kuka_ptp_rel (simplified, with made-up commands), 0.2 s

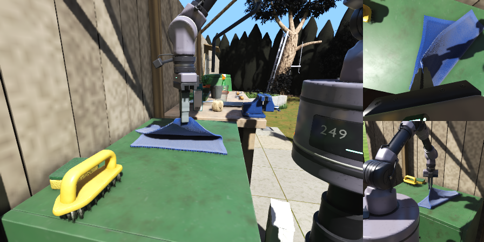R joints 41 48 93 -13 46 -35, 411 -337 102, 0 -1 -100, -30 -95 1, 4. Torso joints 278. Camera 727 156 251, -51 -82 -26, -85 53 -1

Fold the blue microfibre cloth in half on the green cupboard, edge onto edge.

PTP_REL {A1 -2.19, A2 -2.83, A3 6.76, A4 1.49, A5 -4.58, A6 -4.51}
GRIP(0.0)
